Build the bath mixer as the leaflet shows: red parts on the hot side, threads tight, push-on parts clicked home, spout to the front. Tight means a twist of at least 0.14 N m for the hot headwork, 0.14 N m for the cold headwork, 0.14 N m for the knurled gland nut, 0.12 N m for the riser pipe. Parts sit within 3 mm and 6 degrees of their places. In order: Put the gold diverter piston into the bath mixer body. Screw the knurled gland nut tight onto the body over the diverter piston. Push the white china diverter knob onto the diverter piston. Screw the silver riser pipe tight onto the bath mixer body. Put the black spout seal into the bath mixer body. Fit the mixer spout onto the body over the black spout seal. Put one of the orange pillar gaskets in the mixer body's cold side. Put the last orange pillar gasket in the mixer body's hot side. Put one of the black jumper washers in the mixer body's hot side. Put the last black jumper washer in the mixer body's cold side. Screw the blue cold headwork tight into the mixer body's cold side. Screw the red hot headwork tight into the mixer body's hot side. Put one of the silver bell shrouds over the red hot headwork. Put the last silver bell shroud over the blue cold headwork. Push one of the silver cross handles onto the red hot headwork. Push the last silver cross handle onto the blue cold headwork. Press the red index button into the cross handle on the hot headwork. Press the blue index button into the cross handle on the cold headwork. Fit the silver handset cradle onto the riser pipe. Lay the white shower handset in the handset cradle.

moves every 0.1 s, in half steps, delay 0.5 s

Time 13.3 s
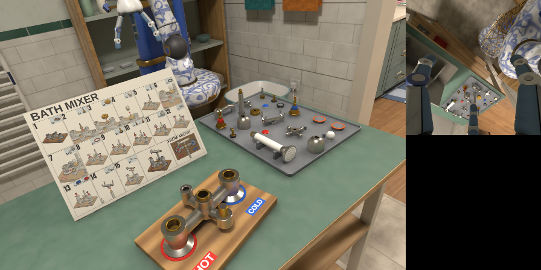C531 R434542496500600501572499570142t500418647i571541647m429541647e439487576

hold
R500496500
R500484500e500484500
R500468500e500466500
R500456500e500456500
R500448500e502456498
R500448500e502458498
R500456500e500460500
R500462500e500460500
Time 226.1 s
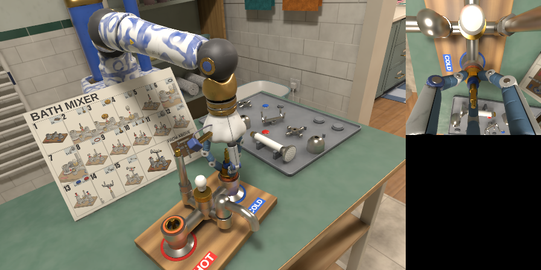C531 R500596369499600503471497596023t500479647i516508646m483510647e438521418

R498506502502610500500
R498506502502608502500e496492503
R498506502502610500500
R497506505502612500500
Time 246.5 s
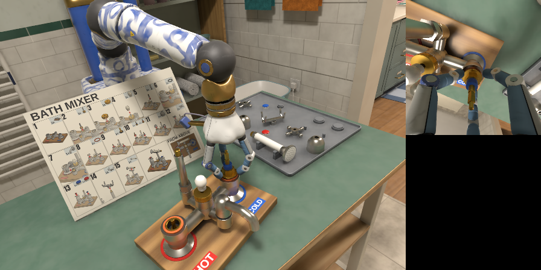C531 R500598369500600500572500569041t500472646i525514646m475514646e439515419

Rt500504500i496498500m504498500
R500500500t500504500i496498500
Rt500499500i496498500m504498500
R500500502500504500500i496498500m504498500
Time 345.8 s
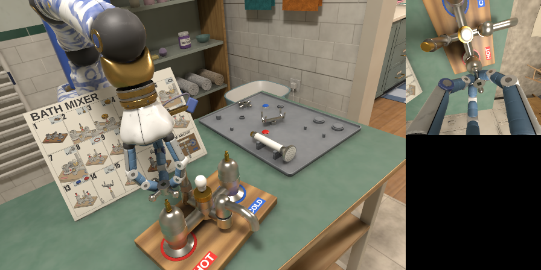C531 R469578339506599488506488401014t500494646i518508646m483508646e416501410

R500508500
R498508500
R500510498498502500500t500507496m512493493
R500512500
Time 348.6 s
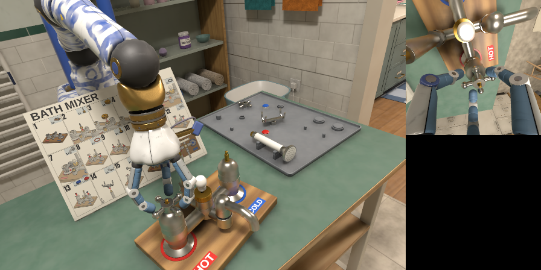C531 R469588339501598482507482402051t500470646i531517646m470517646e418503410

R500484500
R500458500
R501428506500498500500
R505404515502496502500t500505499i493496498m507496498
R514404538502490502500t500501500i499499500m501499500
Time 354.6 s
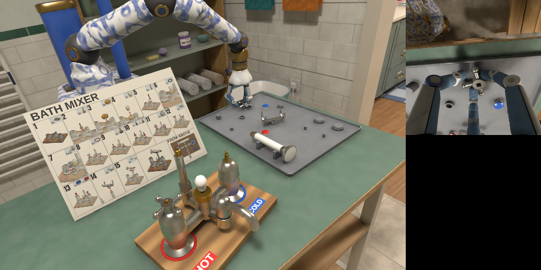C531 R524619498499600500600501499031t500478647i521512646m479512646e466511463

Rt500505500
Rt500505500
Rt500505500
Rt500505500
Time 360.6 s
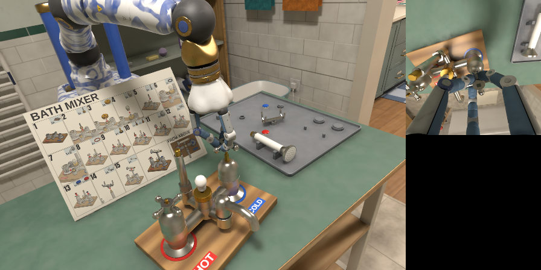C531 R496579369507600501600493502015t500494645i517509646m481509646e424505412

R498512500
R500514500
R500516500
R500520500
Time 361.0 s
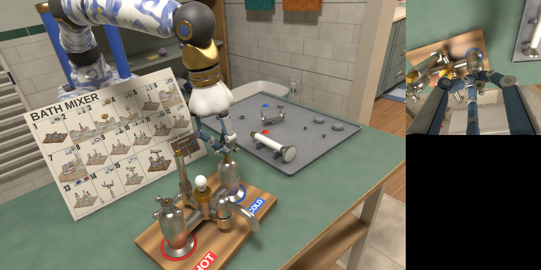C531 R497581369508600500600492502015t500494645i517509646m481509646e424505412

R500520500
R500514502
R500506500
R500502500
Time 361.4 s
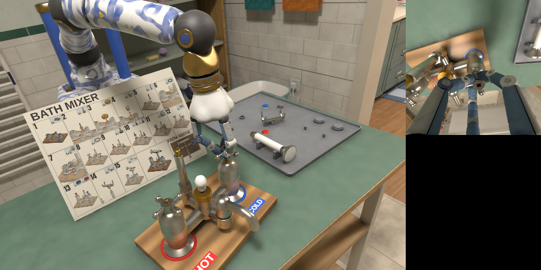C531 R497584369507600500600493502015t500494645i517509646m481509646e424506411

hold
hold
Rt500504498i491496496m511495495
Rt500501500i497499499m504498499
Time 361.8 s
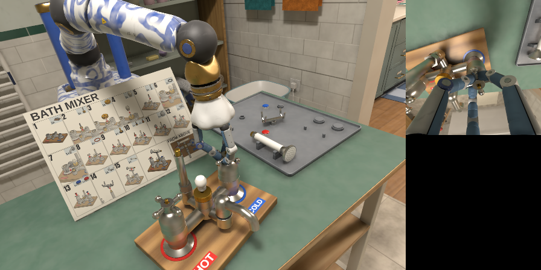C531 R497588369507600500600493502015t500494645i517508646m481509646e424508411

Rt500499500i501500500m499500500
Rt500499500i501501500m499501500
R500502500t500498500i501501500m498501500
Rt500498500i502501500m498501500
Rt500492500i505503500m495504500
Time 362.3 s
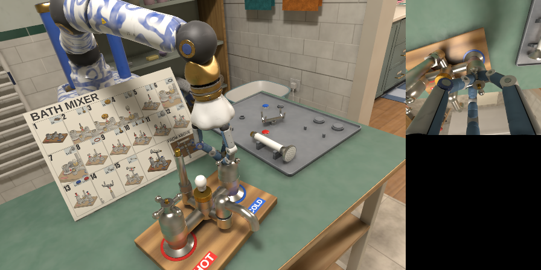C531 R497588369508600500600492502015t500494645i517508646m481509646e424508410

Rt500482500i510507500m491507500
Rt500480501i511507501m490508501
Ri507505501m493505501
Ri502502500m498502500
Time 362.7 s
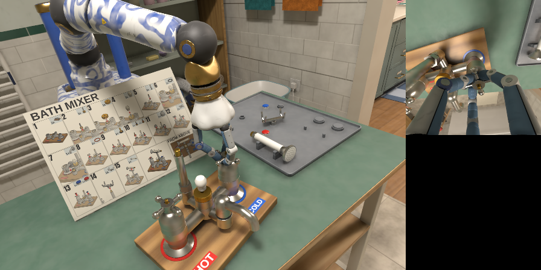C531 R497588369508600500600492502019t500492646i519509646m479510646e424508410

Ri498500500m502499500
R500494500t500499500m503498500
R500474502i498499500m503498500
R504452507500502500500t500503500i498499500m502499500e497484505
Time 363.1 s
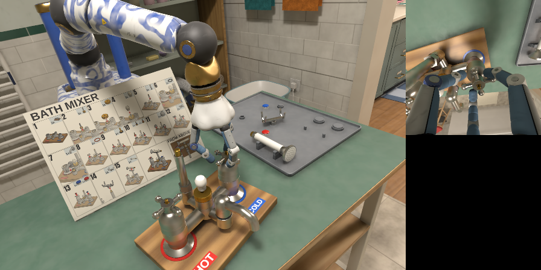C531 R497588369508600500600492502046t500474646i528515646m471516647e424508410

R519446535500506500500i496498500m505498500
R536458566500508500500t500507498i492495498m508495498
R549492588500510502500t500501500i499499500m502499500
R553524595498510502500t500504499i496498499m504498499
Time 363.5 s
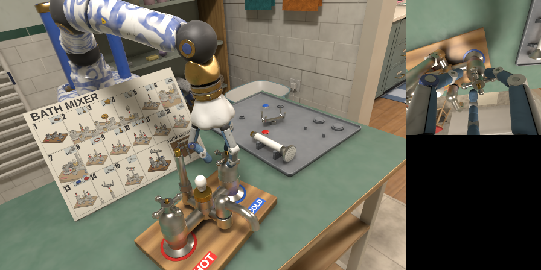C531 R497587369508600500600492502048t500470647i528516646m471516647e424508411

R552544593498510502500t500498501i501501501m499501501
R552548593500510500500
R553550595500512500500e544514526
R550548594500512500500
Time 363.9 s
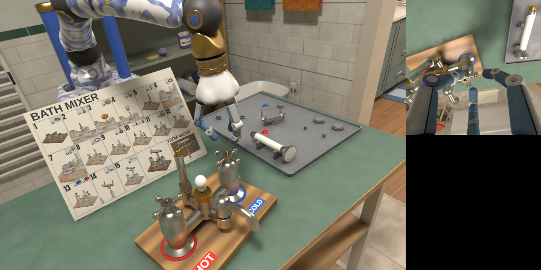C531 R502578378508600499600492497036t500474646i522513646m477513646e425502414

R550548594498510500500i501500500
R550550594498510500500
R552550593500510500500
R549550590500510500500
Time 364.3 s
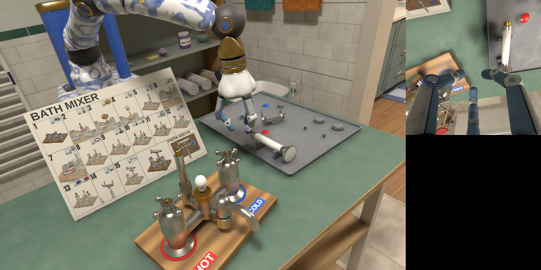C531 R514587399506600497599494489037t500473647i522513646m477513647e434501421

R546548584498510500500
R543550579498508500500
R530544557498506500500
R517538533e522532516
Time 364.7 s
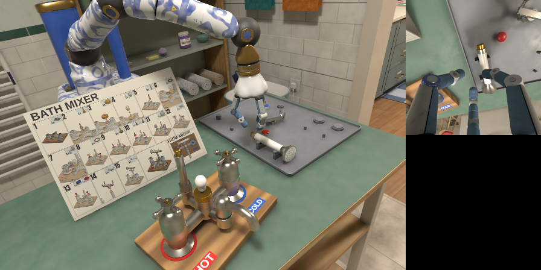C531 R525598419504600496598495481038t500473647i523513646m477513647e445505428

R509520514500502498500
R503506504
hold
hold
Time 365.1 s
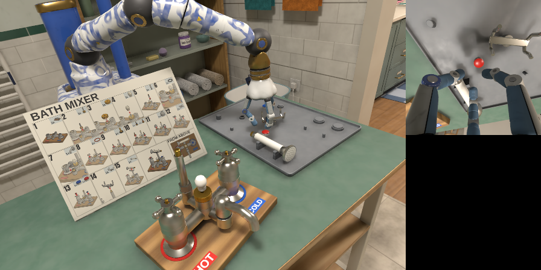C531 R535609437503600494597496474038t500473647i523513646m477513647e457513439

R500514498502500500500
R500530498502498502500
R500532498
R500524500
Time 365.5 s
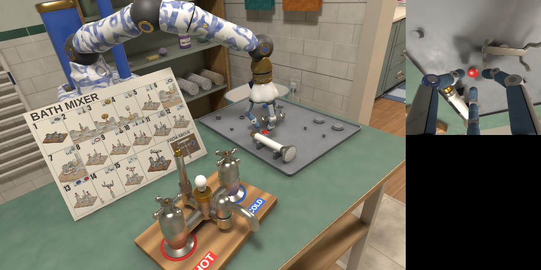C531 R536613439503600494596495473038t500473647i523513646m477513647e460517441

R498512502
hold
R500502500t500505500i496498500m504497500
hold
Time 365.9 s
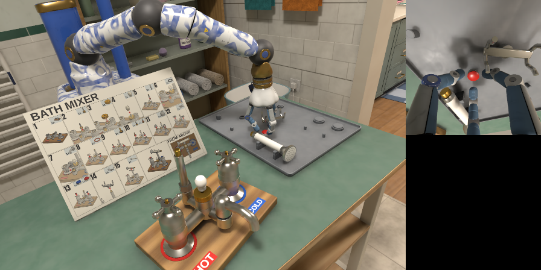C531 R536617439502600495596496474038t500473647i523513646m477513647e461520441

Ri496498500m505497500
Rt500505500i496498500m505497500
Rt500504500i496498500m505498500
Rt500504500i496498500m505497500
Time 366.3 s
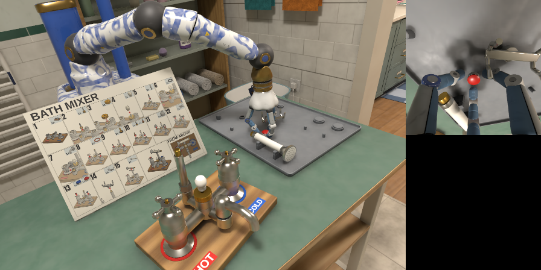C531 R536619439502600495596496474038t500473646i523513646m477513647e461522441

Rt500504500i496498500m505497500
Rt500501500i499499499m502499499
Rt500503498i494497497m506497496
Rt500506497i491495495m510495494
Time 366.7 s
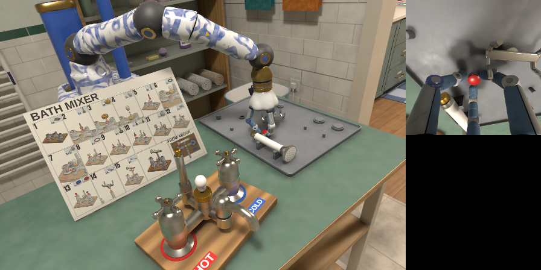C531 R536619439502600495596496474026t500479646i519511646m482510647e461522441

Rm509495495
hold
Ri492496497
R502498500
hold
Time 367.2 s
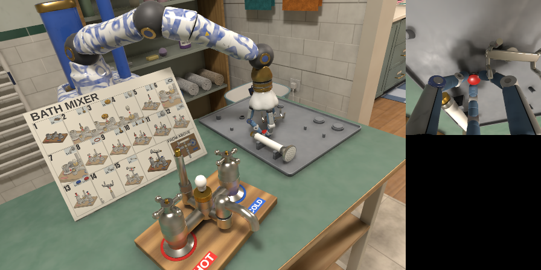C531 R536620439502600495596496474022t500482646i517510646m484509647e461522441

R500498500
R498494500
R500490500
R500480500
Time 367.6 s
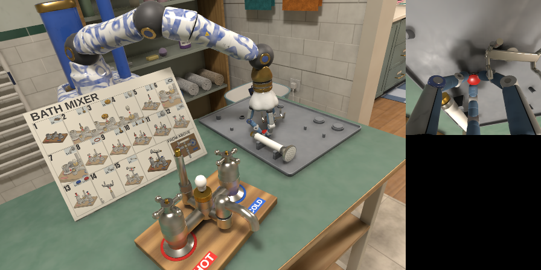C531 R536620439502600495596496474021t500482646i517510646m485508646e461522441

R500468500
R498470500
R498484500
R500496500
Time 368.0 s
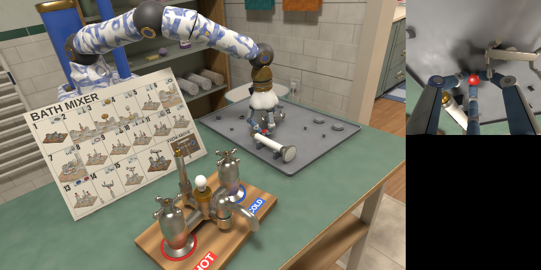C531 R536619439503600495596496474021t500482646i517510646m485508646e461521441

hold
Ri492495496m508496497
R494490493
R485472479
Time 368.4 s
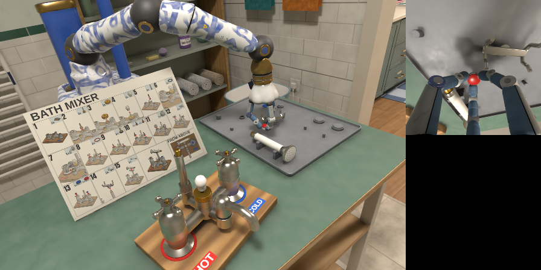C531 R536613439503600495596496474021t500482646i517510646m485508646e460518441

R472458455
R458454433
R448454419
R445454413e445466452
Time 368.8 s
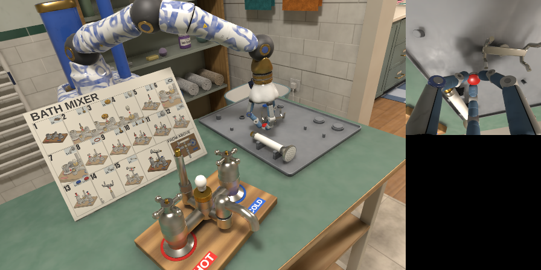C531 R536613439503600495596496474021t500482646i517509646m485508646e460518441

R443456412
R443458414502502502500
R445458413
R445458411500500502500
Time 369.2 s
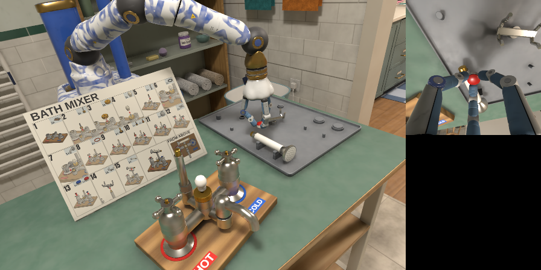C531 R529604428503600495596496474021t500482646i517509646m485508647e454510436

R442458410
R443458414
R443458412e455494472
R445458413e460500474
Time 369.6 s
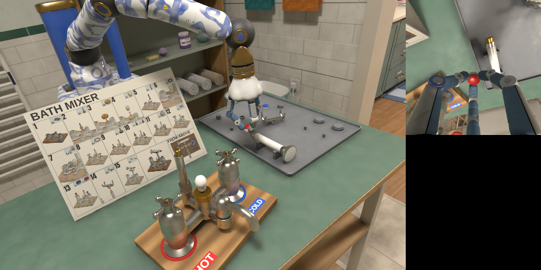C531 R517595409503600496596496473021t500482646i517509646m485508647e442503426

R445460413
R445458411
R445458413500500502500
R443458412
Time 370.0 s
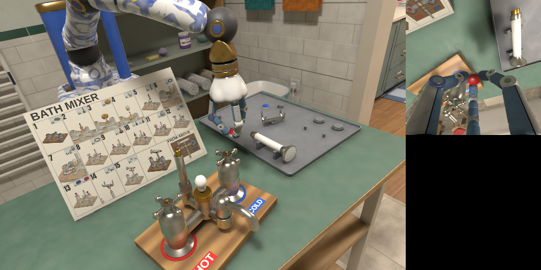C531 R504586390503600496596496473021t500482646i517509646m485508647e431499420

R443458412498502502500
R443460412
R445466413498500500500
R443472412496500499500
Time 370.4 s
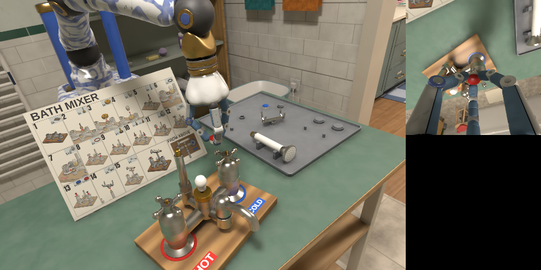C531 R492577371503600496596496473021t500482646i517509646m485508647e423499415

R446500419493500497500
R458542433491500498500
R474564454496500501500
R490562480505500505500
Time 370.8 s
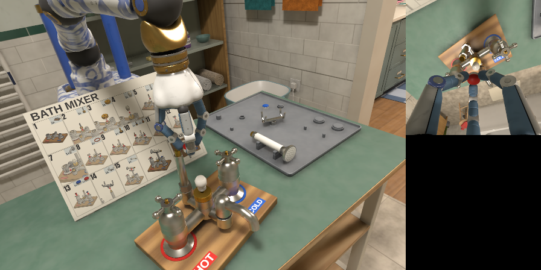C531 R480568352502600496596497473021t500482646i517509646m485508647e420503411

R499544496i492497497m507496497
R502522500503500504500
hold
R500500502
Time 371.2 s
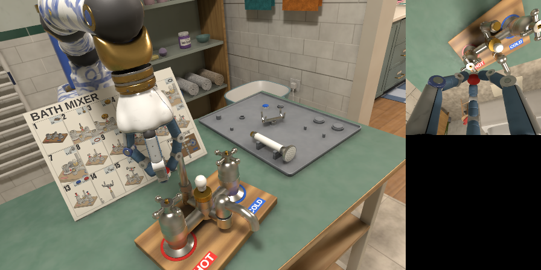C531 R469571336504600493596495473021t500482646i517509646m485508647e419511407

R500498502498500500500
hold
hold
hold
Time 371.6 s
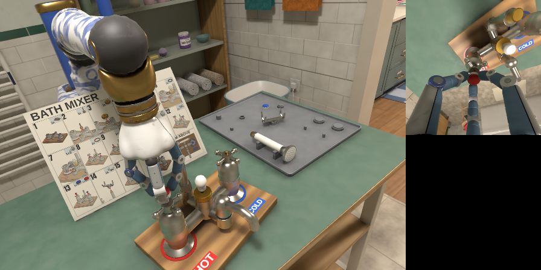C531 R469579335501600497596498473021t500482646i517510646m485508647e424521406

R500504500502500500500
R500510502
R502512502502500502500
R500512500
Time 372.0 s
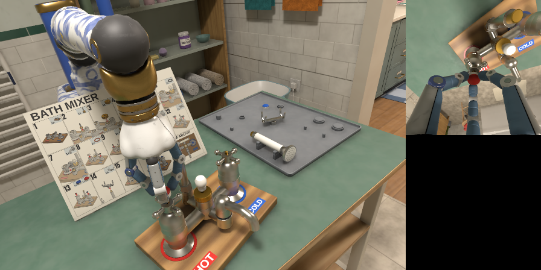C531 R469579335501600496596498473021t500482646i517510646m485508647e424520406

R502516500
R498514498
R498512500
R500510500
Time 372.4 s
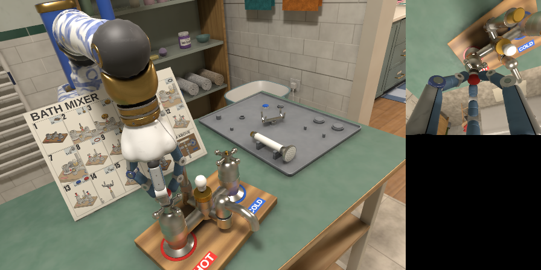C531 R469580335501600497596498473021t500482646i517510646m485508647e424522405

R500508500
R502510500
hold
hold
